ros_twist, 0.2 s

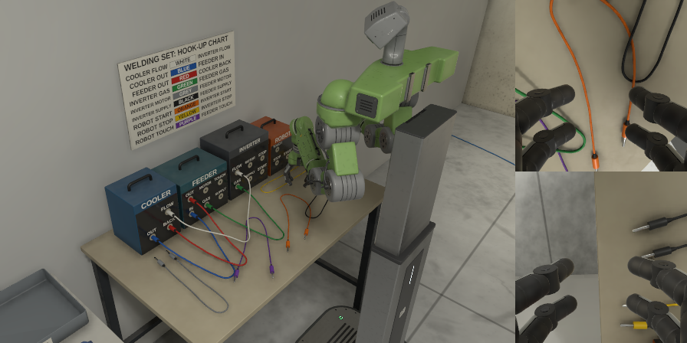R 407 -462 168, 0 0 -100, 0 100 0, 44, tips 18 -30 147, 18 30 146, -18 30 146, -18 -30 146. L 378 -20 168, -1 0 -100, -86 -51 0, 44, tips 19 30 146, 18 -30 146, -18 -30 146, -18 30 146. Base. Camera -560 1295 1227, 56 -63 -53, -75 -67 1

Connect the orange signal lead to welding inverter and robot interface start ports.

right_twist: {linear: {x: -0.023, y: 0.008, z: 0.012}, angular: {x: -0.01, y: -0.02, z: 0.00}}
right_gripper: {position: 0.044}
right_thumb: {thumb_x: 0.000, thumb_y: 0.000, thumb_z: 0.000}
right_index: {index_x: 0.000, index_y: 0.000, index_z: 0.000}
right_middle: {middle_x: 0.000, middle_y: 0.000, middle_z: 0.000}
right_ring: {ring_x: 0.000, ring_y: 0.000, ring_z: 0.000}
left_twist: {linear: {x: -0.023, y: 0.008, z: 0.008}, angular: {x: -0.01, y: -0.02, z: 0.00}}
left_gripper: {position: 0.044}
left_thumb: {thumb_x: 0.000, thumb_y: 0.000, thumb_z: 0.000}
left_index: {index_x: 0.000, index_y: 0.000, index_z: 0.000}
left_middle: {middle_x: 0.000, middle_y: 0.000, middle_z: 0.000}
left_ring: {ring_x: 0.000, ring_y: 0.000, ring_z: 0.000}
cmd_vel: {linear: {x: -0.227, y: 0.085}, angular: {z: -0.01}}
